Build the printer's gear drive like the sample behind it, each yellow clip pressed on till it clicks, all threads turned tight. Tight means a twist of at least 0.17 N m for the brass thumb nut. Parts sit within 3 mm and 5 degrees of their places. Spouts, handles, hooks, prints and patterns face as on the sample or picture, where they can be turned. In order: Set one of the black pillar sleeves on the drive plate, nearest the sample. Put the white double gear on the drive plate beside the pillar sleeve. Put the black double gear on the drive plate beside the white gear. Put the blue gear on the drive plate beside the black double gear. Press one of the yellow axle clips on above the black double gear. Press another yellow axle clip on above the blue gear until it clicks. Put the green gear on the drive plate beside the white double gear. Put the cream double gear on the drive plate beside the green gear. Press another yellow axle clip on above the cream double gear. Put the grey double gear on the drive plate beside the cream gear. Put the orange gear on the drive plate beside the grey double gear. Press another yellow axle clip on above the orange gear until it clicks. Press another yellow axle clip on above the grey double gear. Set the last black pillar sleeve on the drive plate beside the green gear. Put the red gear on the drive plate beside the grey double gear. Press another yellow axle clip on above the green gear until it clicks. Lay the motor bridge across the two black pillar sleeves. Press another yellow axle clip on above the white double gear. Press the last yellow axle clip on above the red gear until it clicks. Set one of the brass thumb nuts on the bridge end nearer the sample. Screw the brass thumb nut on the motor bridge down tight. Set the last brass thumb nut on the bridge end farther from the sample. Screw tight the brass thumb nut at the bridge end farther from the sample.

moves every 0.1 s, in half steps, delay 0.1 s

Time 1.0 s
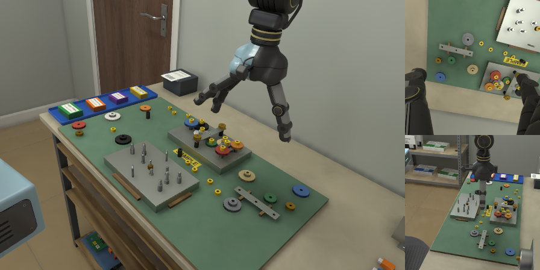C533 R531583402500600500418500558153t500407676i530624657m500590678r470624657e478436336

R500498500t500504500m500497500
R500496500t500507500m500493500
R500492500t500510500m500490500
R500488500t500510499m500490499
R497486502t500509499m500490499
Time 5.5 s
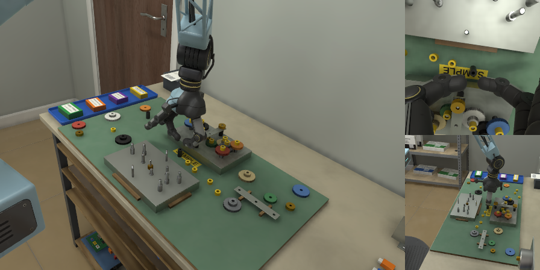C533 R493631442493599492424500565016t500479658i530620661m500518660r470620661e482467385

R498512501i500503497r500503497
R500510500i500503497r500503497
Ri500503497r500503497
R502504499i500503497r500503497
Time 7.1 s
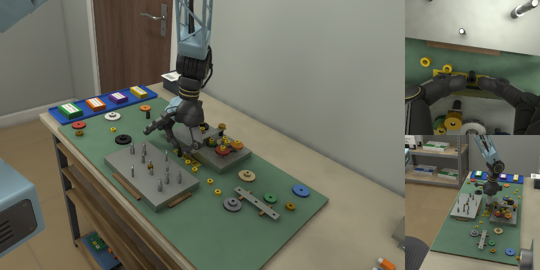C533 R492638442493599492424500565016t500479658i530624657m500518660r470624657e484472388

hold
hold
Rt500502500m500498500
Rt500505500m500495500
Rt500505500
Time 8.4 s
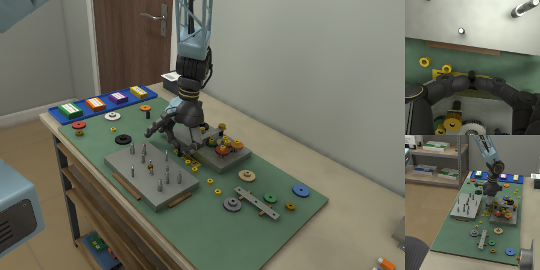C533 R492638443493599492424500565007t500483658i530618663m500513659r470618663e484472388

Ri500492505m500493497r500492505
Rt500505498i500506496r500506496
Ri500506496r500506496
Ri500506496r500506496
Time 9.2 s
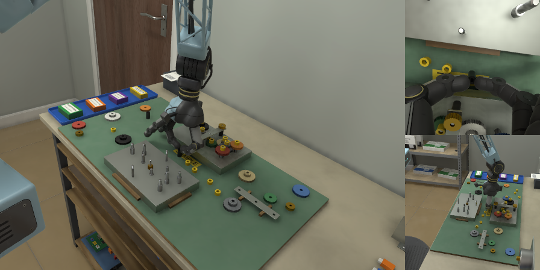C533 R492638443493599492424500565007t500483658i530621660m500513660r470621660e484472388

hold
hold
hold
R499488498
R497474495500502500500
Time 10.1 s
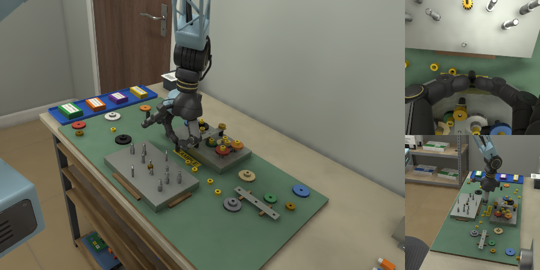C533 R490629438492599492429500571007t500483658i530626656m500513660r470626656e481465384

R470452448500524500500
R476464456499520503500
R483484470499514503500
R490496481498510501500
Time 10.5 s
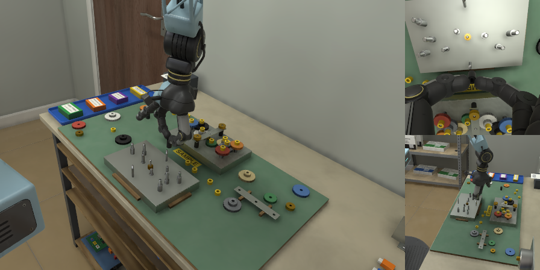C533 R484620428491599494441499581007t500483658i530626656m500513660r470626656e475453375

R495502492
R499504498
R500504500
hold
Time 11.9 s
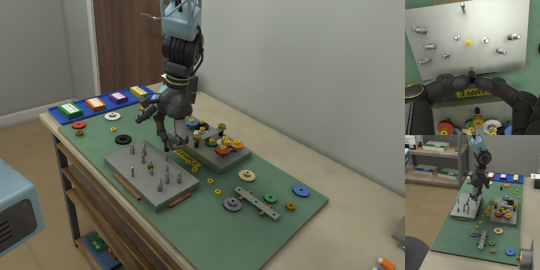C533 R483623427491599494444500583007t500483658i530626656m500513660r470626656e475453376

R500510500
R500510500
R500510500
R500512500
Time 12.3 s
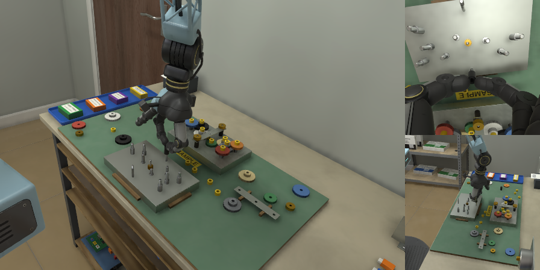C533 R483625427491599494444500583007t500483658i530626656m500513660r470626656e476455377

R500512500
R499512498
R499510498
R500510500
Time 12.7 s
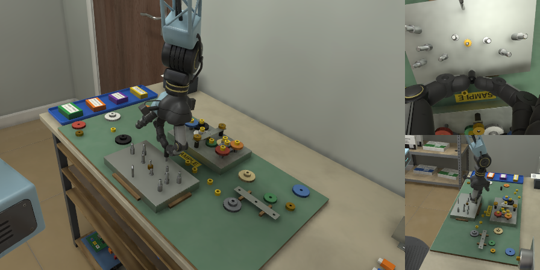C533 R483628427491599494444500583007t500483658i530626656m500513660r470626656e477456379

R500512500
R500512500
R500512500
R500510500
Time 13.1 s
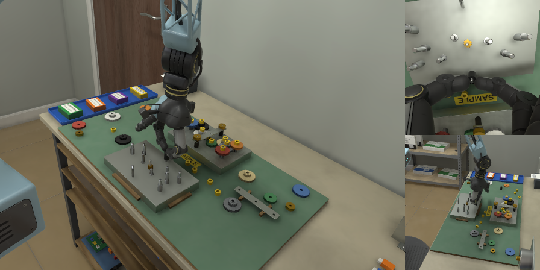C533 R483630426491599494444500583007t500484658i530626656m500513660r470626656e477458380

R500510500
R500506500
hold
hold
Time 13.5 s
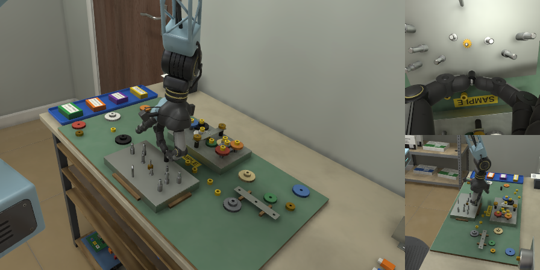C533 R483632427491599494444500583007t500483658i530626656m500513660r470626656e478459381

hold
Rt500504498i500502498m500495497r500502498
R500498500t500501499i500501499m500498499r500501499
R498486501t500499500i500499500m500501500r500499500
R494476506500504500500
R482472519500514500500t500499500m500502500
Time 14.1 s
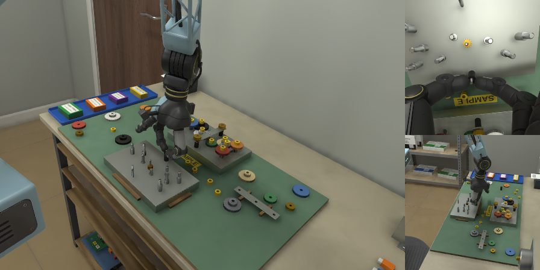C533 R483630427491599494444500583008t500483658i530624658m500513660r470624658e477459381

R469476537500524500500t500498500m500502500
R456484553500532500500t500498499m500504500
R445490565501536502500t500500496m500506500
R436496573501538502500t500510492i500505496r500505496
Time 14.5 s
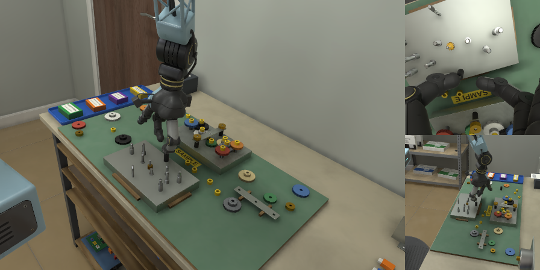C533 R478626433490599495461501592028t500465664i530620661m500517660r470620661e472456382

R441502567500540500500t500507495
R449504560500540500500t500503499
R449504560500540500500
R449504560500540500500
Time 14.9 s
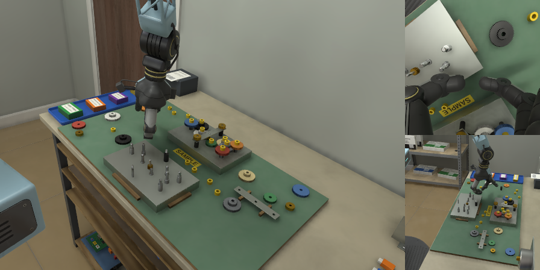C533 R467626446489599498484500599021t500477657i530623659m500521660r470623659e463457391

R449504560503538501500
R449504560503538501500
R449504560500538500500
R447506561500538500500
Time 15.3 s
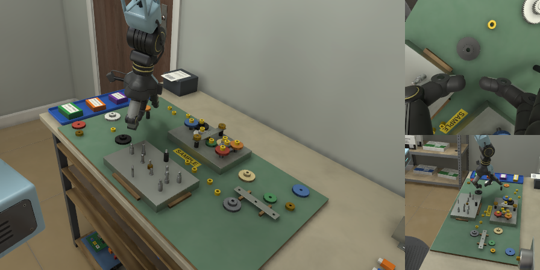C533 R455627460489599502516500599021t500477657i530623658m500521660r470623658e453459398

R447506561500540500500
R447506558500540500500
R449506560502538499500
R449510560502538499500
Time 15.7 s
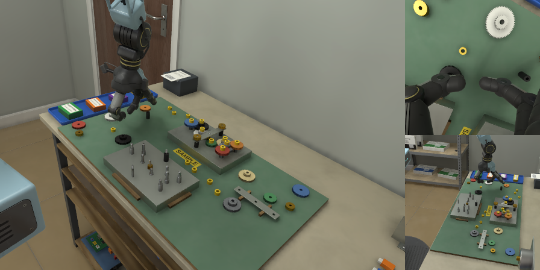C533 R444629473490599504544501590021t500477657i530623658m500521660r470623658e441463406

R449510560502538499500
R449510557501538502500
R451512553501536502500
R460516545500530500500
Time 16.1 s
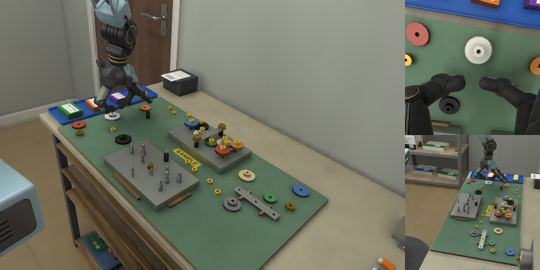C533 R433631486491599507567501574021t500477657i530623658m500521660r470623658e429468413

R468520535502522499500
R481520522502514499500
R492520510
R498514504
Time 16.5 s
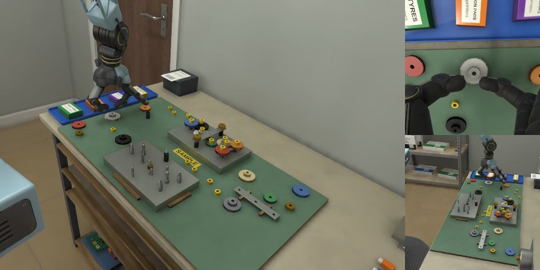C533 R428635492493599508577500564021t500477657i530623658m500521660r470623658e420473417

R500508500
hold
hold
R500500500
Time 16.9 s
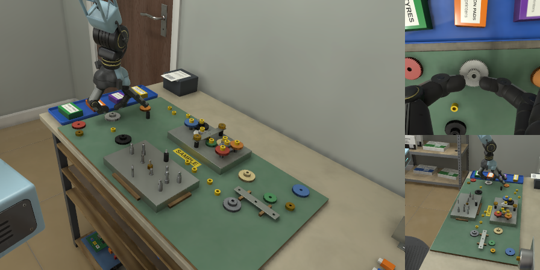C533 R428636492493599508577500564021t500477657i530623658m500521660r470623658e420475418

hold
R500500500
R504506502
R505512504500502500500
R505518504
R503518501
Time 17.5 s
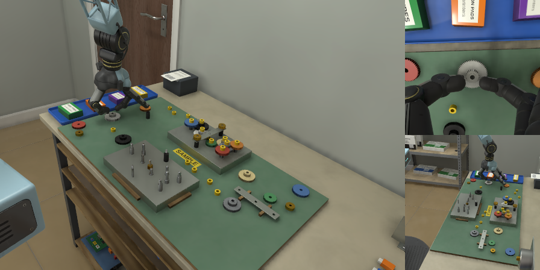C533 R428638493493599508578500563021t500477657i530623658m500521660r470623658e420476419

R502514499
R501508502
R500504500
R500502500
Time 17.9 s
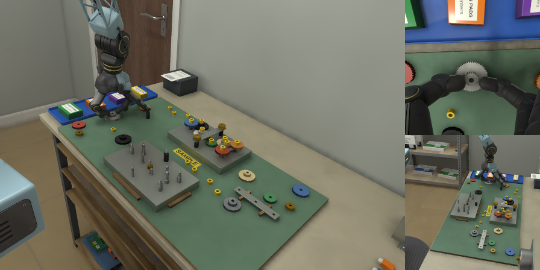C533 R429641493493599508578500563021t500477657i530623658m500521660r470623658e421478420

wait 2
Rt500503500m500497500
Rt500504500m500495500
Rt500504500
Rt500499500m500499500
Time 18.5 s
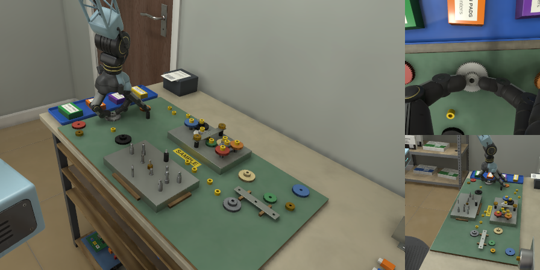C533 R429641493493599508578500563017t500479657i530623658m500519660r470623658e421478420

R500498500t500501499i500500499m500496498r500500499
Ri500498502m500495497r500498502
R500498500t500503499i500496503r500496503
R500498500i500497502m500495498r500497502
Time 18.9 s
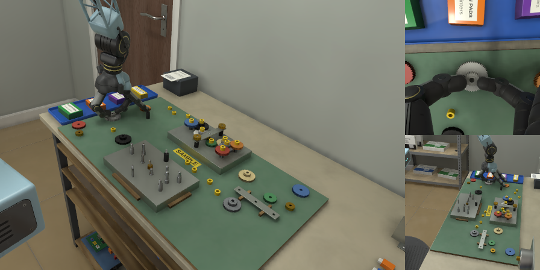C533 R429641493493599508578500563015t500479658i530621661m500517660r470621661e421478420

Rt500504498i500497503r500497503
Rt500505498i500498501m500493497r500498501
Ri500499501r500499501
Rt500506497i500496503m500491496r500496503
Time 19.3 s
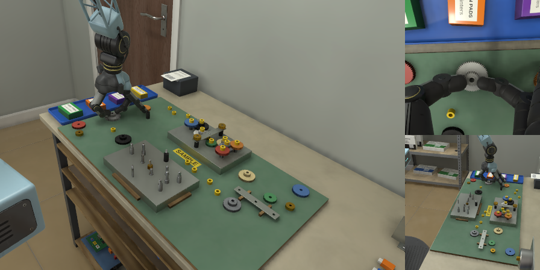C533 R429641493493599508578500563015t500479658i530614666m500517660r470614666e421478420

Ri500503497r500504497
Ri500502498r500502498
Ri500504497
Ri500506495r500504497
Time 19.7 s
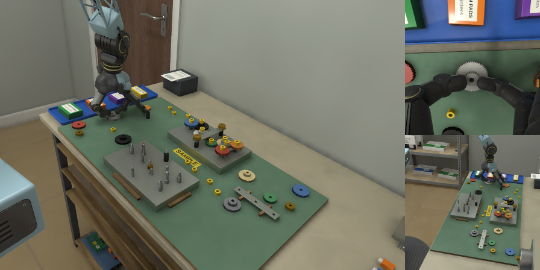C533 R429641493493599508578500563015t500479658i530614665m500517660r470615665e421478420

Ri500506495r500506495
Ri500505495r500505496
Ri500506495r500502498
hold
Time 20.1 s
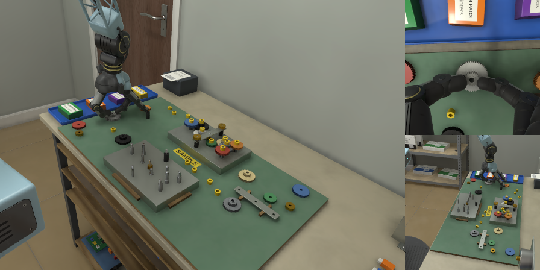C533 R429641493493599508578500563015t500479658i530620660m500517660r470618663e421478420

hold
hold
R502486499
R504472495
R510456479
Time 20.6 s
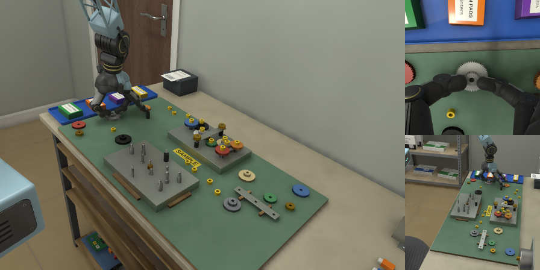C533 R429640493493599508578500563015t500479658i530625657m500517660r470618663e421478420

R522450457500498500500
R538452434
R549460415500498500500
R553470405498496501500
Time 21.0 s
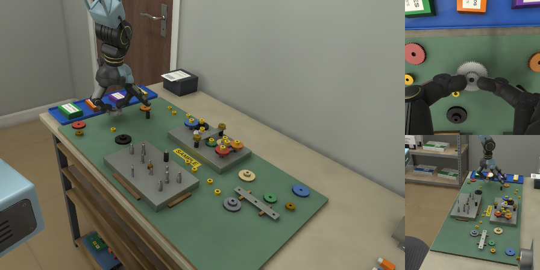C533 R433630485493599509577500564015t500479658i530625657m500517660r470618663e424467413

R554474404498496501500
R554478404498496501500
R553480403497496499500
R555482402
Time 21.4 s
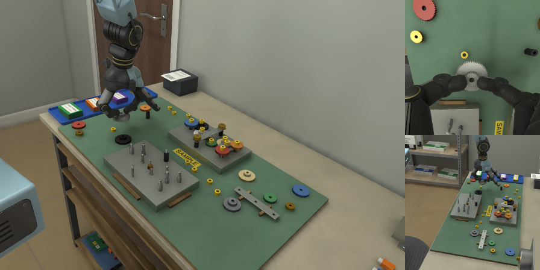C533 R444625466492599509575500566015t500479658i530625657m500517660r470618663e434456402

R554484404498496501500
R556486403500496500500
R556488403
R551490407498496501500
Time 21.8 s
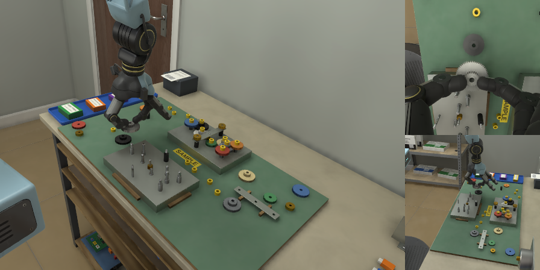C533 R455621445492599509574500568015t500479658i530625657m500517660r470618663e445448391

R550496412
R543508427
R530518444499498498500
R516524470
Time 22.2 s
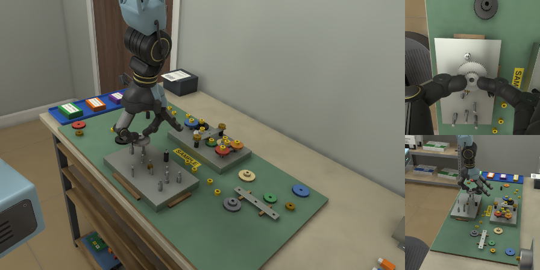C533 R465621427492599508572500569015t500479658i530625657m500517660r470618663e455445381

R505524489
R502518499
R500508500
R500502500
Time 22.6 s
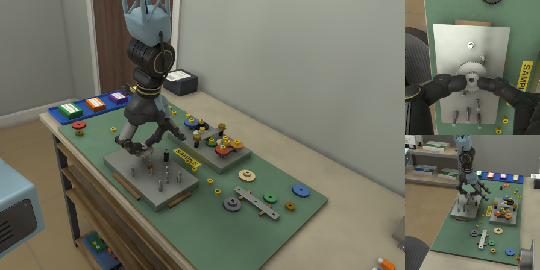C533 R467625423492599508572500570015t500479658i530625657m500517660r470618663e459447382

hold
hold
hold
hold
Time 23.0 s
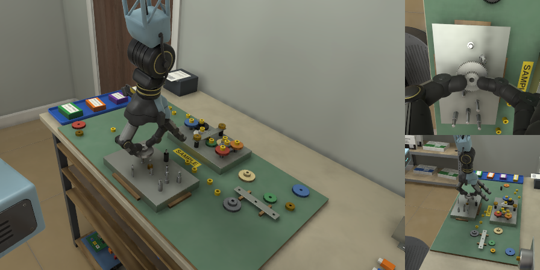C533 R467626423493599508572500570015t500479658i530625657m500517660r470618663e459447382

R499502498
R498504497
R498506497
R499508498
R499510498
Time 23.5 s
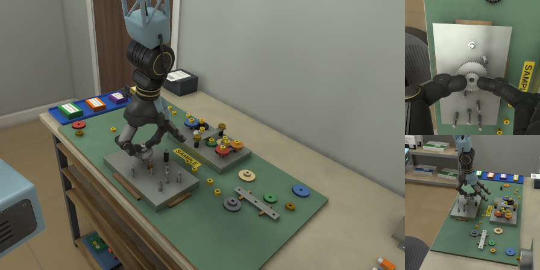C533 R467626423493599508572500570015t500479658i530625657m500517660r470618663e459448382

R500510500
R500512500
R500510500
R500510500
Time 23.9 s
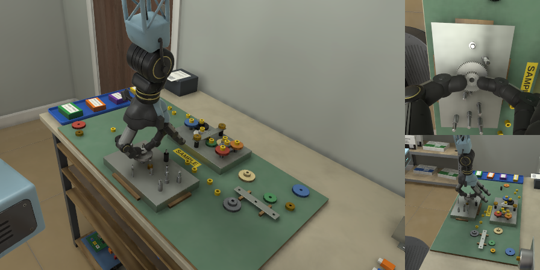C533 R467629423492599508572500570015t500479658i530625657m500517660r470618663e461450384

R500510500
R500510500
R500510500
R500510500
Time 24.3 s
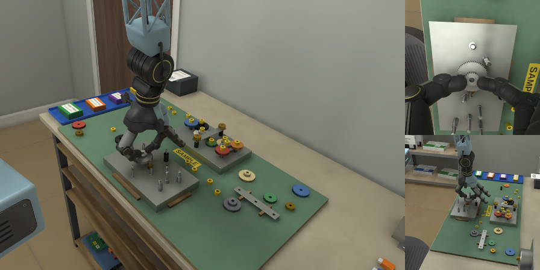C533 R467631423492599508572500570015t500479658i530625657m500517660r470618663e462451385

R500510500
R501510502
R500510500
hold
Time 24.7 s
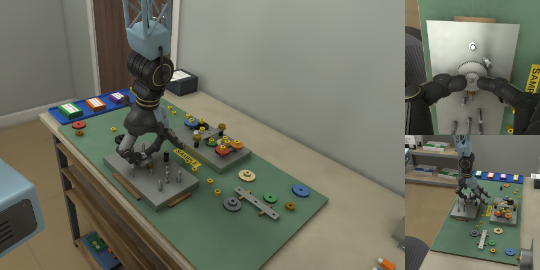C533 R467633423492599508572500570015t500479658i530625657m500517660r470618663e463453386

Ri500501499r500502498
hold
hold
Rt500503499m500495498r500502498
R500498500t500500501i500499501m500499500r500502499
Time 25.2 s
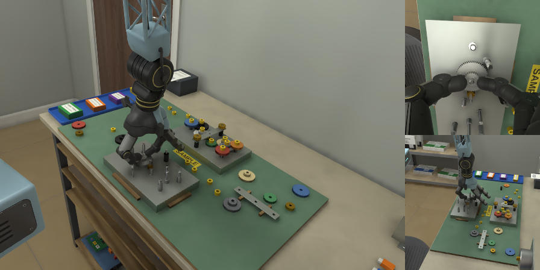C533 R467633423493599508572500570015t500479658i530626656m500517660r470616665e463453386

R498488501t500499500m500501500
R496478505
R485472522t500498499m500502500
R474474544500498500500m500503500r500504497
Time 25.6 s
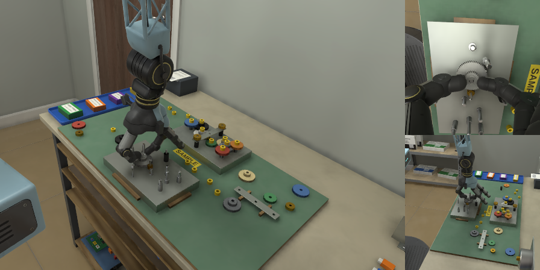C533 R467631423492599508572500570016t500479658i530625657m500517660r470617664e462452385

R459486565t500499500r500506495
R452500580500496500500r500506495
R447512583
R448516582500498500500r500502498
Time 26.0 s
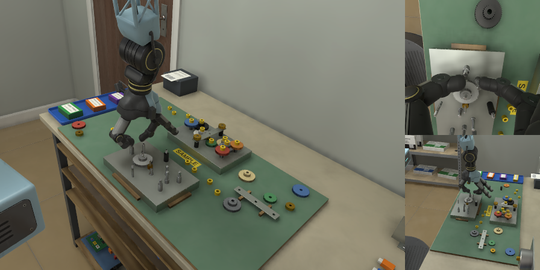C533 R459628435492599508571500571020t500477658i530625657m500520660r470622659e452451390

R451518578500498500500
R455520570500496500500r500501499
R464520557r500503497
R474520544
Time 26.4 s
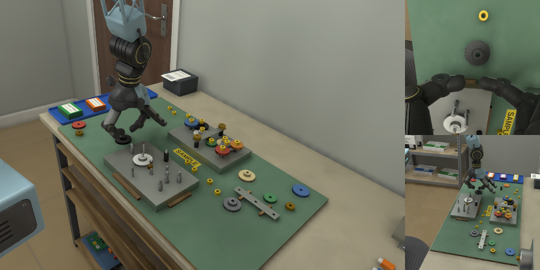C533 R449632451492599507569501572020t500477658i530625657m500520660r470622660e443457401

R485518524
R493518512r500504496
R499512503
R500508500
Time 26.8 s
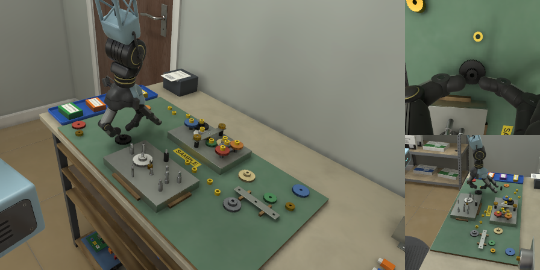C533 R445636458492599507569500573020t500477658i530625657m500520660r470622659e440462406

hold
hold
hold
R502508499t500501500
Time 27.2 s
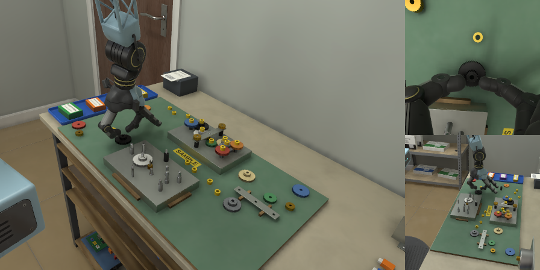C533 R445637458492599507569500573020t500477658i530625657m500520660r470622659e440463406

R502516499
R502520499
R500514500
R500508500
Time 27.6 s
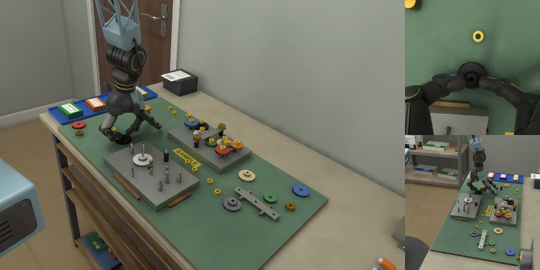C533 R446640458492599507569500573020t500478658i530625657m500520660r470622659e441465407

hold
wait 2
Rt500503500m500497500r500503498
Rt500505500m500495500
Rm500495500
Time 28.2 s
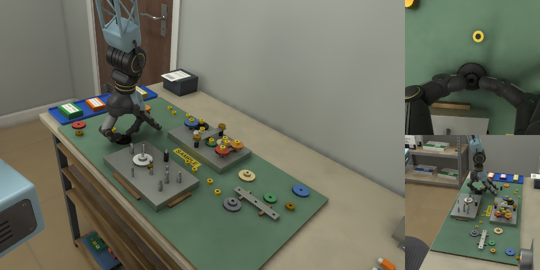C533 R446641458492599507569500573018t500478658i530625657m500520660r470623659e441465408

Rt500504500m500495500
Rt500500499i500499501m500497498
R500500500t500502498i500495505m500494496r500495505
R500498500t500504496i500493506m500490494r500493506
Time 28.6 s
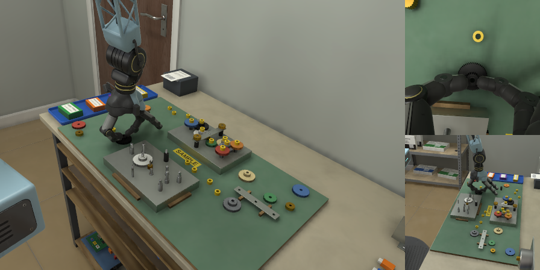C533 R446640458492599507569500573013t500481659i530625657m500517661r470624657e441465408

Rt500505497i500493506m500492496r500493506
Rt500506497i500492506m500491496r500492506
Ri500492506r500492506
Rt500507496i500492506r500492506
